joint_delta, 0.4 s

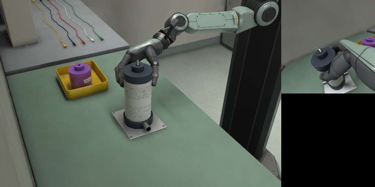R joints 35 -8 101 38 -41 22, 580 -173 984, 67 47 -58, 57 -82 0, 83, tips 19 5 149, 27 106 150, 5 108 150, -16 102 145. Torso joints 811. Camera 1242 374 1516, -64 -52 -56, -63 78 0

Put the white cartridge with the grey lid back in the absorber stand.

R494511554403418547518t500491500i500511500m501510500r500515500
